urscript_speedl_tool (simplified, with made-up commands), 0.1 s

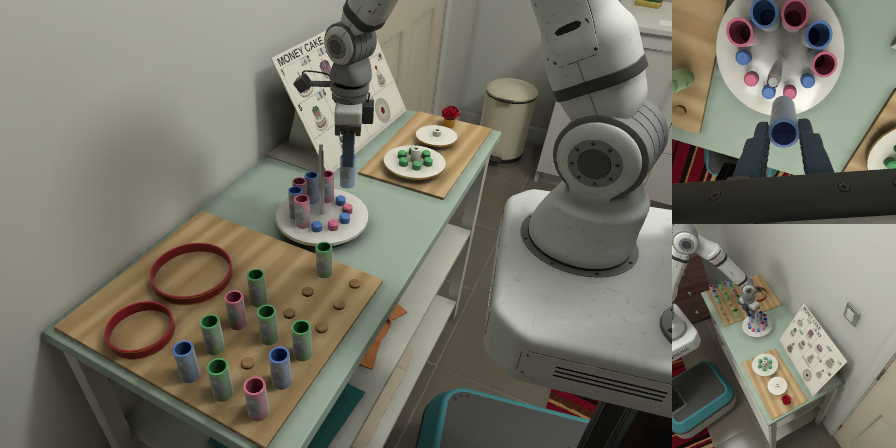R 25 529 886, 0 100 -1, 7 1 100, 27. Base. Camera 1447, 0 62 79, 100 0 0

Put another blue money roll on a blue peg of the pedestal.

speedl(in_tool([0.057, 0.117, -0.005, 0.06, 0.01, -0.09]), a=5)
rq_move(198)
set_base([0.000, 0.000, 0.00])
